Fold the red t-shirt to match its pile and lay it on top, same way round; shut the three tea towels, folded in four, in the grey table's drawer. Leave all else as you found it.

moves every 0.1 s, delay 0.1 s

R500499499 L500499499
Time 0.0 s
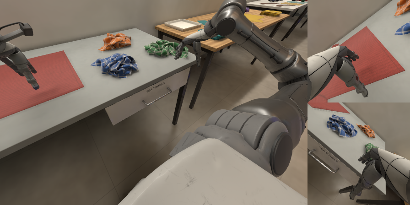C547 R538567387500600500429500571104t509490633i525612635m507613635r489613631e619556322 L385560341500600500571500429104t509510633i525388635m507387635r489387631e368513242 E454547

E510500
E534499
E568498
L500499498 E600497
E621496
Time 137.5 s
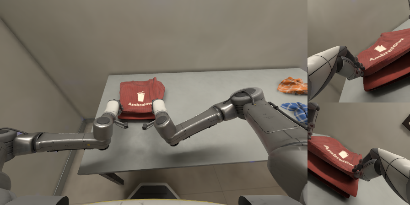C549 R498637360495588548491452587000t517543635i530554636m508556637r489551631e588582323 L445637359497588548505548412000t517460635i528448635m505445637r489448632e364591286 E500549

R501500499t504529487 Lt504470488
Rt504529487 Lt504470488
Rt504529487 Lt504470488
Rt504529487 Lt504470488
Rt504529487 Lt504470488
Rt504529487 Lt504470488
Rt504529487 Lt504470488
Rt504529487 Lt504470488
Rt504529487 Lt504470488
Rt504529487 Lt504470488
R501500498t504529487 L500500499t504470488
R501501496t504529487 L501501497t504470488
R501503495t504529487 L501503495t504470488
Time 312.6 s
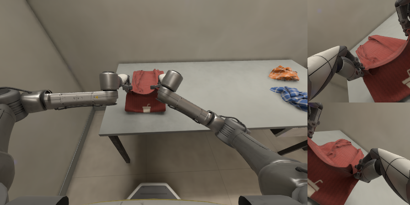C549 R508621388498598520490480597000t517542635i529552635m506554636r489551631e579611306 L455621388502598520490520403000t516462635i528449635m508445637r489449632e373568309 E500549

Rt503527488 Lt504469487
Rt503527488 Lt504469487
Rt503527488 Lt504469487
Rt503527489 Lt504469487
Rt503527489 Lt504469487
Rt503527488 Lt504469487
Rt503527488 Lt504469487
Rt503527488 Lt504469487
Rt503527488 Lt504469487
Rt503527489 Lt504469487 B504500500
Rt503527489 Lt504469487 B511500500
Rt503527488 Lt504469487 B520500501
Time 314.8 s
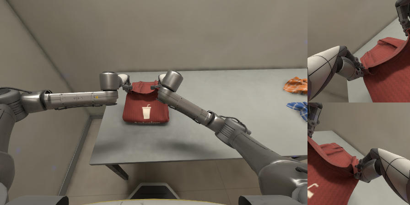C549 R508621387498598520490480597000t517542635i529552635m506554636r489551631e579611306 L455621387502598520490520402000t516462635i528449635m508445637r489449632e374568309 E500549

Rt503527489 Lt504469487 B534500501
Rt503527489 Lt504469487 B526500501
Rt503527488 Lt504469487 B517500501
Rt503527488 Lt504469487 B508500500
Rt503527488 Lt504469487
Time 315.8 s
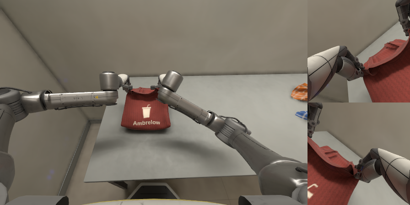C549 R508621388498598520490480597000t517542635i529552635m506554636r489551631e579611306 L455621388502598520490520403000t516462635i528449635m508445637r489449632e374568309 E500549

Rt503527488 Lt504469487
Rt503527488 Lt504469487
Rt503527488 Lt504469487
Rt503527488 Lt504469487
R501499501t503527489 L501499501t504469487
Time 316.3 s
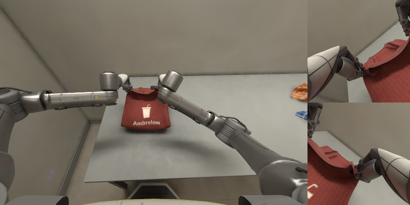C549 R508621388498598520490480597000t517542635i529552635m506554636r489551631e579611306 L455621388502598520490520403000t516462635i528449635m508445637r489449632e374568309 E500549

R502500506498500500500t503527489 L502500506498500500500t504469487
R503501512496500500500t503527488 L503501512496500500500t504469487
R504503519494500500500t503527488 L503504519493500501500t504469487
R504504523492500499500t503527488 L504506523492500501500t504469487
R504506524492500499500t503527488 L504505524492500501500t504469487
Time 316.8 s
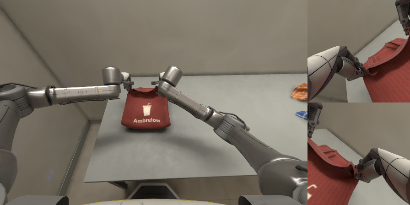C549 R510622394498599513490487599000t517542635i529552635m506554636r489551631e578608309 L456622394501599512490512401000t516462635i528449635m508445637r489449632e377567313 E500549

R505506523492500499500t503527488 L503506523491500501500t504469487
R504507523490500499500t503527489 L504507523490500501500t504469487
R503509523489500499500t503527489 L504508523489500501500t504469487e529492520
R503511523488500499500t503527488 L504510523488499501500t504469487e532491520
R504511523488500499500t503527488 L503511522488499501500t504469487
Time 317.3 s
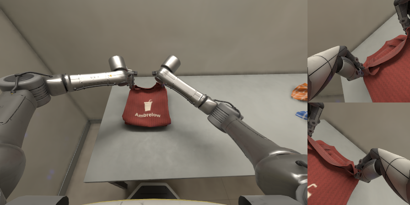C549 R511628407501600490489510599000t517542635i529552635m506554636r489551631e569597320 L458628407499600490490490401000t516462635i528449635m508446637r489449632e392562324 E500549

R503512521489500498500t503527488 L503513521489500502500t504469487
R503513519489500498500t503527488 L503513520489500502500t504469487
R501516517490500499500t503527489 L503515518490500501500t504470488
R501516516492501499500t503527489 L502515515491500501500t504470488
R501513511494500499500t503527488 L501513511494500501500t504470488
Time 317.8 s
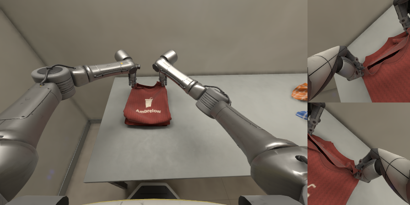C549 R512637417503595469490531595000t517542635i529552635m506554636r489551631e552583328 L459636417498595469491469405000t517461635i528449635m508446637r489449632e413563332 E500549

R502508506496500499500t503527488 L501508506496500501500t504470488
Rt503527488 Lt504470488
Rt503527488 Lt504470488
Rt503527488 L500499498t504470488
Rt503527488 Lt504470488
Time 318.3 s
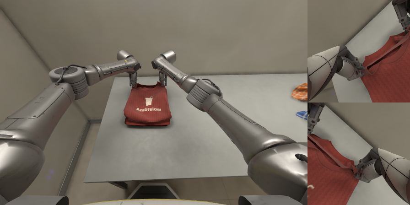C549 R513639419503594466490535593000t517542635i529552635m506554636r489551631e545578329 L459639419497594466491465407000t517461635i528449635m508445637r489449632e420564333 E500549

Rt503527488 Lt504470488
Rt503527488 Lt504470488
R500499496t503527488 Lt504470488
R500498495t503527488 Lt504470488
R501498496t503527488 Lt504470488
Rt503527488 Lt504470488
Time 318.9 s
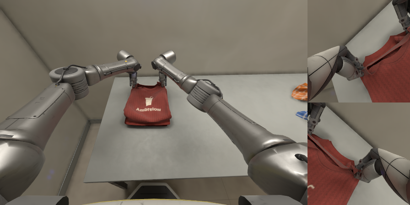C549 R512639419504594466490534593000t517542635i529552635m506554636r489551631e546579329 L459639419497594466491466407000t517461635i528449635m508445637r489449632e420564333 E500549

Rt503527488 Lt504470488
Rt503527488 Lt504470487
R501500496501500500500t503527488 L500499497501500500500t504470487
R501501495502500500500t503527488 L500500496502500500500t504470488
R501502495503500500500t503527488 L500502496503500500500t504470488
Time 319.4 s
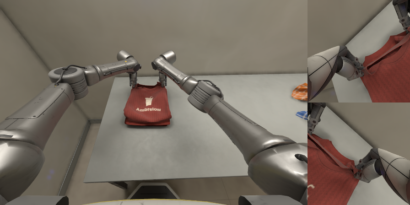C549 R513639418504594467490533594000t517542635i529552635m506554636r489551631e548580329 L459639418497594467491467406000t517461635i528449635m508445637r489449632e418564332 E500549

R501502495503500501500t503527488 L500503495503500500500t504470488
R501502495503500501500t503527488 L500502495503500500500t504470488
Rt503527488 Lt504470488
Rt503527488 Lt504470488
Rt503527488 Lt504470488
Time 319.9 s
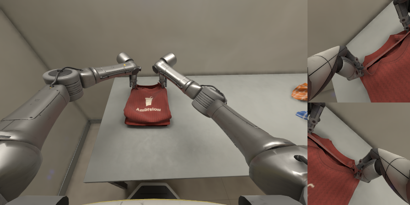C549 R513640418503596471490529595000t517542635i529552635m506554636r489551631e552584327 L459640418497596471491470405000t517461635i528449635m508445637r489449632e415565331 E500549

Rt503527488 Lt504470488
Rt503526489 Lt504471488
R500499499t502517493i494494497m500497497r500506501 L500499499t502480492i495506497m498504496r500494500
R500499500501500500500t499500498i496508500m501510499r500511500 L500499500501500500500t500498497i497492500m499489499r500489500
R501499500t498487500i498518501m500520501r500524502 L501499501t498511499i498482501m499482499r500476502
R501499500501500500500t497484500i500519500m500518499r500516500 L500499501502500500500t498514500i498480500m499485499r500483500
R501498501501500500500t498486500i499514499m500511499r500510499 L501498501t498513501i499484500m500490499
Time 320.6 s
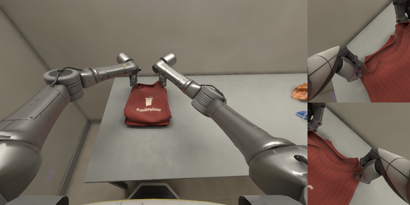C549 R513640418503596471490529595007t517539633i526561636m507564636r489565632e551584327 L459640418497596471491471405008t517461633i526440635m507435636r489435632e415566332 E500549

R500498500502500500500t499495500i499505499m500503499 L500498501t499505500i499494500m500497500
R500498500 L500498501501500500500t500501500
R501499500m500499500 L500498500502500500500t500499500i500501500
R501498501501500501500 L500498500
R500499500 L500499501
